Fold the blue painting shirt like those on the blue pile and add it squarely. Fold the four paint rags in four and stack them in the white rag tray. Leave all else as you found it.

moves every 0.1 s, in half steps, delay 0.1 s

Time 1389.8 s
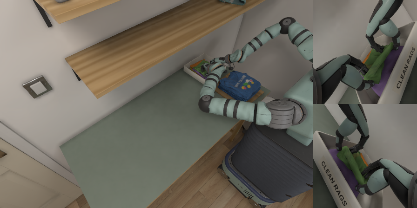C551 R589722508479596517419473553029t513519605i518560606m503560605e678643498 L569720493489596525528527408026t512480605i518442605m504442605e551683392

R507496495 L502496494
R507498495 L502496494
R507498495 L504496493
R504496495
hold
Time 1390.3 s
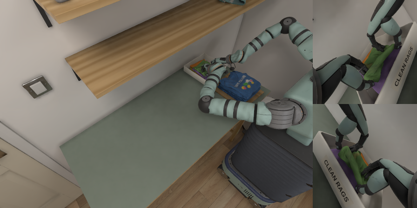C551 R591722507479596517419473553029t513519605i518560606m503560605e679643498 L570720492489596525528527408026t512480605i518442605m504442605e551683391

R501492496 L501492498
R500486497498500499500 L504486498498500499500
R500480497 L506482500496500499500
R500474494497500497500 L506478500
R500472497495500496500e493472489 L503474500497500497500
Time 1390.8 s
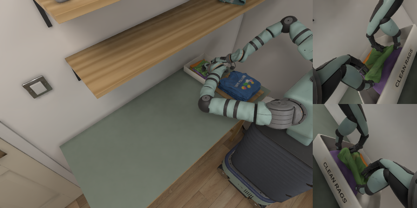C551 R591719506480597516419474553029t513519605i518560606m503560605e679639497 L570718492489597523528525407026t512480605i518442605m504442605e551681392

R498470499495500496500e490470487 L503472500495500496500
R498470499495500496500 L500472500495498496500
R499470502495500496500 L499470502495498496500
R499470504494500495500 L497472503494500495500
R496468507494500495500 L497472503494500495500
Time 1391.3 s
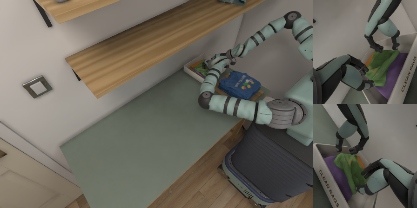C551 R590712507484598512418480554029t513519605i518560606m503560605e678631494 L570711493493598519529520407026t512480605i518442605m504442605e551675394

R495470509495500496500 L496472505494500495500
R495470509495500496500 L495472506494500495500
R495470512495500496500 L494472508494500498500
R494470513495500496500e492494494 L492474506494500498500
R494474513495500496500e497508503 L492474506495500496500
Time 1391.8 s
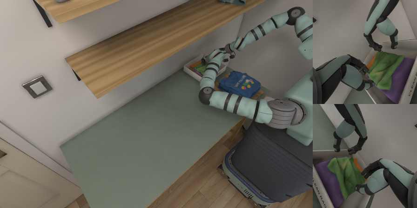C551 R588705510488599507417486555029t513519605i518560606m503560605e677625491 L568704495497599513530513405026t512480605i518442605m504442605e551670397

R494478510495500496500e496508502 L492476509495500496500
R495482509496500499500e499510504 L494482508497500497500
R498484506497500500500e502512507 L496486502498500499500
R500490503498500499500e499510504 L498490499
Re494506500
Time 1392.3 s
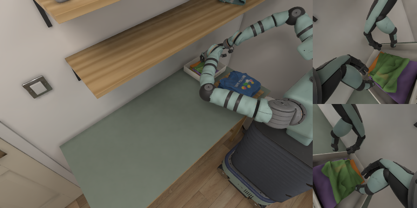C551 R586700513490599502417490555029t513519605i518560606m503560605e677626492 L566700496500600509530509405026t512480605i518442605m504442605e552667399

L501498498
hold
Rt500504500i500496500m500497500
R500502500t500506500i500494500m500495500
R497506503498500499500i500494500m500495500
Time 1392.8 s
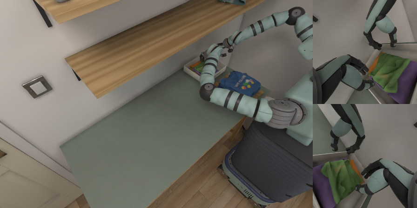C551 R586700513491600502417491555025t513520605i518558606m503558605e677626491 L566700497500600510530509405026t512480605i518442605m504442605e552667399

R495510509497500497500t500505500i500494500m500495500
R493514512495500496500t500504500i500494500m500495500
R490518512495500496500t500504500i500494500m500495500
R488518514495500496500t500505500m500495500
R491520514495500496500t500503500m500498500
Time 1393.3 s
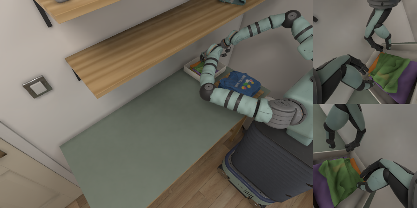C551 R584705516494600499417496555010t513527605i518549606m503551605e673633493 L566700497500600510530509405026t512480605i518442605m504442605e552667399

R493522512495500496500t500505498i500496498m500498499
R494520510494502498500t500502500i500499500m500498500
R495520506494502498500t500504499i500497499m500498499
R496522505495500496500t500507498i499495498m500497499
R497524503495500496500t499500500i500501500m500499500
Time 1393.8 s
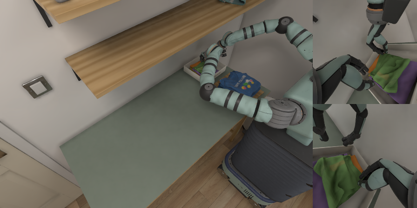C551 R581711519498600493417502556001t513533604i518545605m503547605e670642494 L566700496500600510530509405026t512480605i518442605m504442605e552667399

R499522502497500497500m500500501
R502522501498500499500t500497501m500501501
R501522498498500499500
R503520497
R503514497
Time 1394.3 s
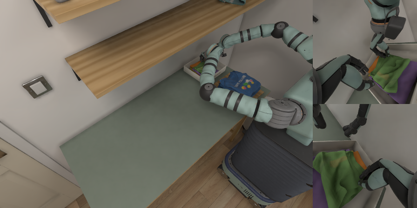C551 R581719520501599490417506556002t513532604i518547605m503547605e668648494 L566700496500600510530509405026t512480605i518442605m504442605e552667399

R503508497
R503502497
hold
hold
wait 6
R501500498
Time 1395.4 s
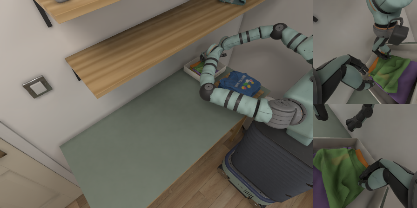C551 R581721520500600490417506556002t513532604i518547605m503547605e667649494 L566700496500600510530509405026t512480605i518442605m504442605e552667399

R501502498
R500502500
R499502504
R498502506
R496500507
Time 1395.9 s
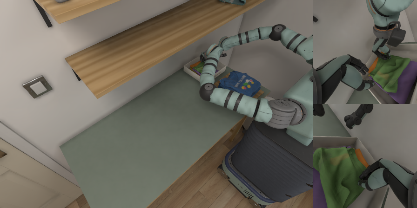C551 R580722521501599490417506556002t513532604i518547605m503547605e666651494 L566700496500600510530509405026t512480605i518442605m504442605e552667399

R495500509
R496500507
R498500509
R496500507
R496500507
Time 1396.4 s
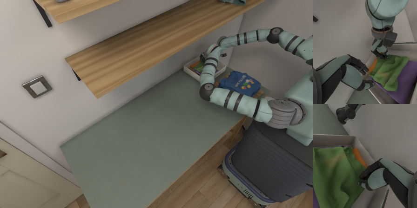C551 R578723524501599490417506556002t513532604i518547605m503547605e664655493 L566700496500600510530509405026t512480605i518442605m504442605e552667399

R498498506
R499498504
R499498502
R499498502
hold
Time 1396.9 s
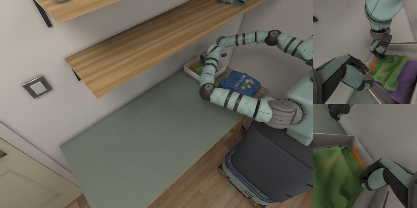C551 R577724526501599490417506556002t513532604i518547605m503547605e663658491 L566700496500600510530509405026t512480605i518442605m504442605e552667399

hold
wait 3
R504490498
R503482497
R504474495
R504468495
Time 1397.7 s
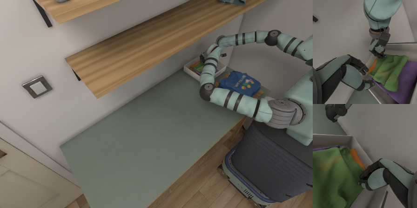C551 R577722526501600490417506556002t513532604i518547605m503547605e663656492 L566700497500600510530509405026t512480605i518442605m504442605e552667399

R504466495502500501500
R505464494e504478498
R508464491503500503500
R508466491505500504500
R506478492
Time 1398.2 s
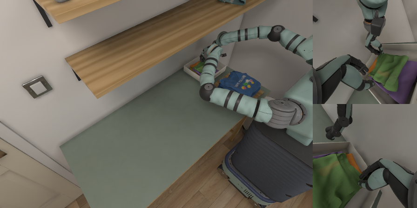C551 R577713525499600492417503556002t513532604i518547605m503547605e666648493 L566700496500600510530509405026t512480605i518442605m504442605e552667399

R504490495502500501500
hold
R503498497
R504496495t500497500i500503500m500503500
R509484492503500503500t500491500i500509500m500509500
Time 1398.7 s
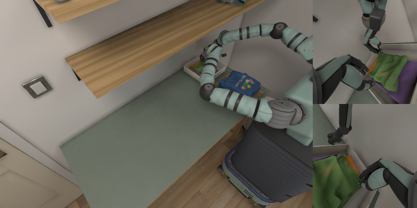C551 R578712525498600493417502556003t513532604i518547605m503547605e667647493 L566700497500600510530509405026t512480605i518442605m504442605e552667399

R514472486505500504500t500488500i500512500m500512500
R515466482505500504500
R518466479506500505500
R518468476506500505500
R521470475506500502500
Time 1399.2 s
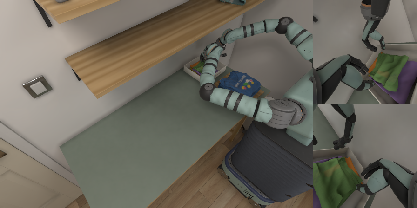C551 R581705521494600498417496556026t513520604i518559605m503559605e673636494 L566700496500600510530509405026t512480605i518442605m504442605e552667399

R522474474506500502500e516462493
R522478474505500504500e514468493
R517482480e508478494
R513486485502500501500e505488497
hold
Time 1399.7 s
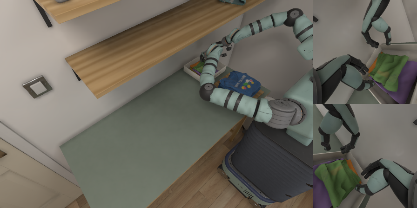C551 R585699516491600502417491556027t513519604i518559605m503559605e677627492 L566700496500600510530509405026t512480605i518442605m504442605e552667399

R504496495
hold
hold
R503502497 L504500495t500497500i500503500m500503500
R504508495 L507506495t500494500i500505500m500505500
R506512492 L507510495498500499500i500505500m500505500
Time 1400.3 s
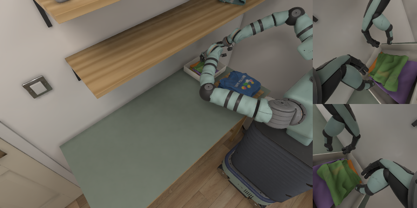C551 R586699515491600502417491556027t513519604i518559605m503559605e677627492 L566700496500600510530509405023t513479605i518443605m504443605e552668399

R506516490 L509514495t500495500i500505500m500505500
R506520490499500502500 L511518493t500496500i500505500m500505500
R506522490 L511520493t500496500i500505500m500505500
R508522491 L511520493t500499500i500501500m500501500
R508524491 L509520495t500495499i500504499m500502499
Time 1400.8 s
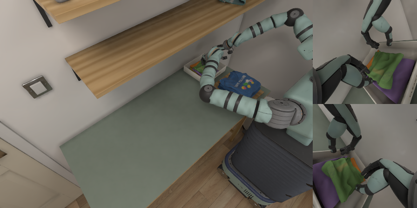C551 R587705513490599502417491556027t513519604i518559605m503559605e677629493 L569706495500600509530508405008t513472605i518450605m504451605e552671398

R505524491 L508520496498500499500t500498500i500502500m500501500
R504524493499500502500 L508522496t500497499i500503499m500502499
R505524494e490516502 L507522495t501493498i500505499m500503499e503508500
R504524495 L504520495t500500501i500499500m499500500
R502522494 L503520497t500502501i500498501
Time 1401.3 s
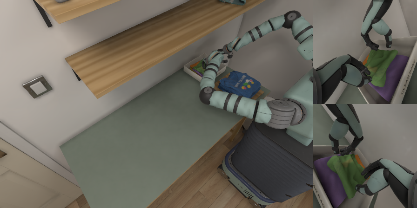C551 R588713512489599501417490556027t513519604i518559605m503559605e676633494 L570713495501600508530508405000t513466603i518455604m504453604e552674398

R503524497 L503522497m500499501
R503524500 L501522498t500501500
R501524498 L501522498
R503522497 L501520498
R503518497 L501518498
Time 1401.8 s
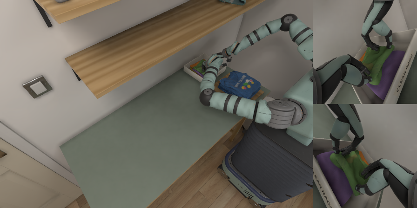C551 R588720512489599501418491556027t513519604i518559605m503559605e675638495 L570720494501600508530507405004t513469604i518452606m504452605e553678398

R503514497 L501512498
R503508497 L503506497
R503504497 L503502497
hold
hold
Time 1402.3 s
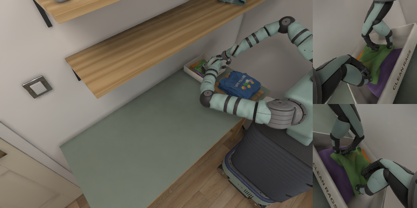C551 R588724512489599501418491556027t513519604i518559605m503559605e674641496 L571723494501600508530508405004t513469604i518452606m504452605e553679398

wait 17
R501492498 L501492498
R501484498 L501484498
R503478497 L501476498
R503474497 L501472498
R501468498 L501468498
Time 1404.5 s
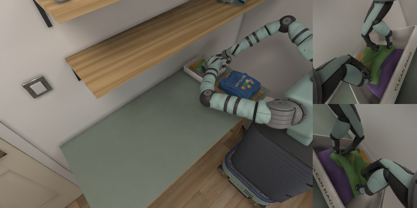C551 R588720512489599501417490556027t513519604i518559605m503559605e675638495 L570719494501600508530508405004t513469604i518452606m504452605e553677398

R503464500e496478492 L503466497
R504464498e496474489 L501464498
R503464497502500501500 L498464499502500501500
R501462498 L497462497503500503500
R501466498503500500500 L497466497
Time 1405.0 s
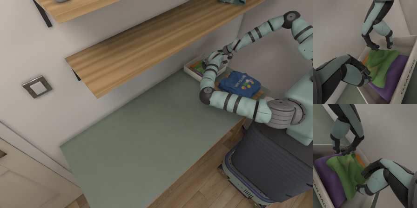C551 R588711512489599502418490556027t513519604i518559605m503559605e676631493 L570711494500600509530508405004t513469604i518452606m504452605e552672398

R500466500 L494466500503500503500
R500466500503500500500 L492466501
R500468497504500501500 L492468501503500503500
R500470497 L492470501
R500476500 L493476499
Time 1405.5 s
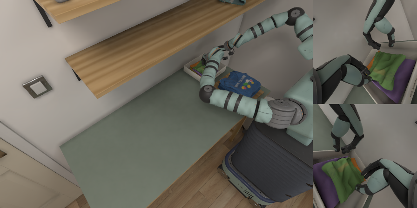C551 R588703512488599505418488555027t513519604i518559605m503559605e678626492 L568702495498599511530511405004t513469604i518452606m504452605e551668397

R502482501 L496484499502500501500
L498492499
hold
L501496498
hold
R504496495t500497500i500503500m500503500 L503496497t500503500i500498500m500497500
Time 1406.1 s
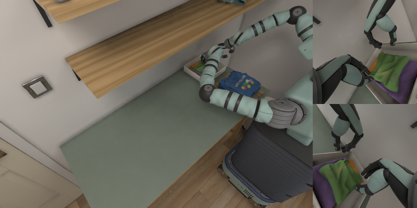C551 R587700513489599505418488555027t513519604i518559605m503559605e678625491 L567700495498599512530512405004t513469604i518452606m504452605e551668397

R509492492t500491500i500509500m500509500 L505494491t500508500i500492500m500492500
R517490489t500486500i500514500m500514500 L505490481t500514500i500487500m500487500
R527486483t500483500i500517500m500517500 L509486471t500517500i500483500m500486500
R534482481t500482500i500517500m500517500 L511484462t500518500i500482500m500484500
R539478478t500483499i500514500m500517500 L510482457t500519500i500482500m500482500
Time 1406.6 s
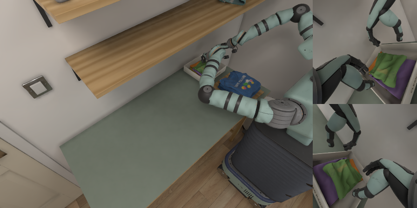C551 R593697510488599505418487555065t512501605i518579606m503578606e683622492 L568698490497599512530513405038t513486605i518434606m504436605e549666393

R545478478e534478497 L510480454t500519500i500482500m500480500
R546478479i500505499 L509480452t500518499i500484499m500480500
R545478480 L506478453t500513498i500489498
R545478483 L503478453
R546478486 L503480453i500497499
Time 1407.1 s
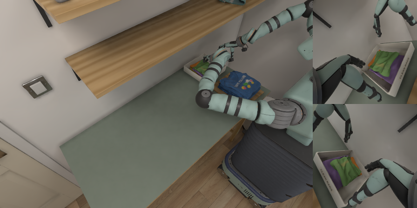C551 R605692505488599505418487555081t512490603i518589604m503590606e695616491 L570693477497599513530513405080t513510603i518412604m504411606e544663383

R546478489501500498500 L502478454t500501500
R546480489 L500478456500498500500
R546480489500502500500e547506506 L498478456500496500500
R547480490e549508504 L496478455500496500500
R548480493501502498500e547500497 L496478455499496502500
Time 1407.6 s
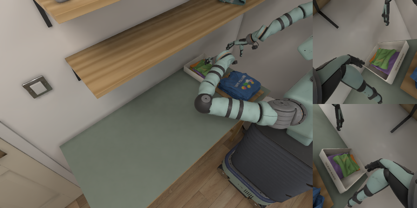C551 R617687503488599506418487556081t512490603i518589604m503590606e710615492 L570688465497599513532513406080t513511603i518410604m504411606e541658373

R546480495501502498500e545502496 L495478454499496502500
R548480496500502500500e551510498 L493478452500496500500
R549480497500502500500e555516499 L492478454500496500500
R551478498501502498500e555518497 L490478455
R550480500501502498500e554520495 L489478454498496499500
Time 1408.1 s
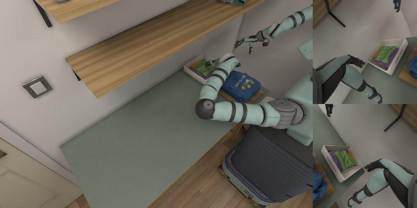C551 R631682502488599507419486557081t512490603i518589604m503590606e726617491 L568682452496599513535514407080t513511603i518410604m504411606e540653361

R550480503500504500500e555526494 L486478454500496500500
R550480503 L486478454499496502500
R547482503501502498500 L488478458499496502500
R543484505 L487480463
R533488504 L488486471500498500500
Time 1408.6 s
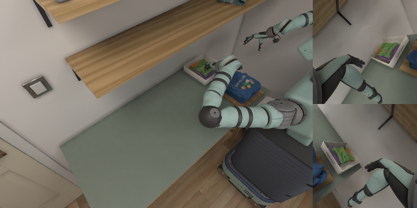C551 R644677504489599508420486559081t512490603i518589604m503590606e741624488 L564677440495599513538514409080t513511603i518410604m504411606e542647347

R523490504 L491488479
R512494502
R503498500500502500500 L500496497
hold
hold
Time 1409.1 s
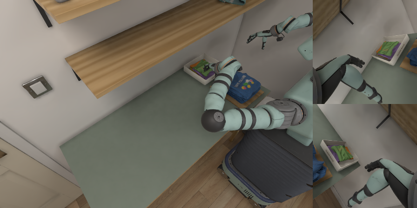C551 R646676505489599508421486560081t512490603i518589604m503590606e744626487 L562676438495599513539514409080t513511603i518410604m504411606e542646344

R503496497
hold
hold
hold
hold
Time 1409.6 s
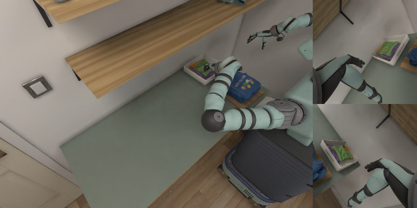C551 R647676505489599508421486560081t512490603i518589604m503590606e744626487 L563676438495599513539514409080t513511603i518410604m504411606e542646344

hold
hold
hold
hold
hold
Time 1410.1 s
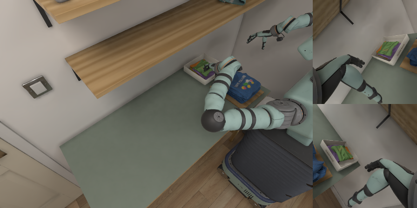C551 R647676505489599508421486560081t512490603i518589604m503590606e744626487 L563676438495599513539514409080t513511603i518410604m504411606e542646344

done
